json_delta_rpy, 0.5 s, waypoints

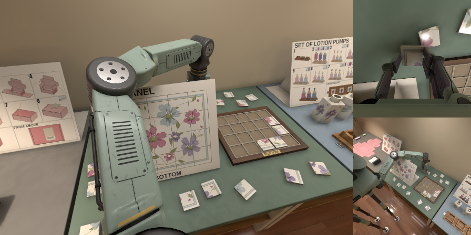R 787 -235 63, 0 0 -100, -15 -99 0, 47. Base. Camera 237 -19 512, 72 -17 -68, -23 -97 0

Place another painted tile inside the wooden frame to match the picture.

{"arm": {"position": {"x": -64.2, "y": -74.6, "z": 55.8}, "rotation": {"roll": -0.2, "pitch": 0.3, "yaw": -40.3}, "grip": 0.36}, "base": {"forward": 0.0, "left": 0.1, "turn_left": 0.0}}
